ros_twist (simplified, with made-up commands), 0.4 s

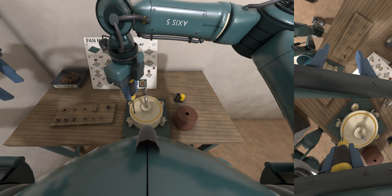R 344 54 239, -2 -1 -100, 88 -48 -1, 29. L 314 377 295, 1 0 -100, 94 34 1, 62. Base. Head 0 50. Camera 106 0 494, 64 0 -77, 0 -100 0

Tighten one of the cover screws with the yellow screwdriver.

right_twist: {linear: {x: 0.005, y: 0.059, z: -0.081}, angular: {x: 0.00, y: 0.01, z: 0.42}}
right_gripper: {position: 0.000}
left_twist: {linear: {x: -0.005, y: 0.026, z: 0.007}, angular: {x: 0.00, y: 0.00, z: -0.02}}
left_gripper: {position: 0.062}
cmd_vel: {linear: {x: 0.000, y: 0.000}, angular: {z: 0.000}}
head: {pan: 0.00, tilt: 0.00}
